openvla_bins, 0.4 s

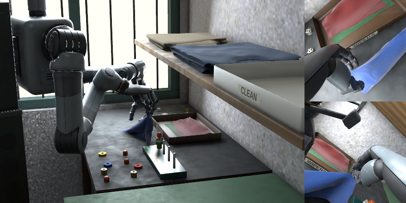R -12 33 1818, 37 87 32, 90 -43 12, 0, tips 17 50 119, 24 54 125, 6 53 124, -13 48 121. L -62 78 1982, -44 90 5, -82 -37 -44, 41, tips 17 -18 123, 26 -75 125, 6 -76 125, -15 -76 121. Base. Camera 633, -1 -97 -26

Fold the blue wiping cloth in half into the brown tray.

128 128 128 128 128 128 0 128 128 128 128 128 128 128 128 128 128 128 128 122 142 128 128 128 128 110 128 128 128 128 128 128 128 128 128 128 128 128 128 128 128
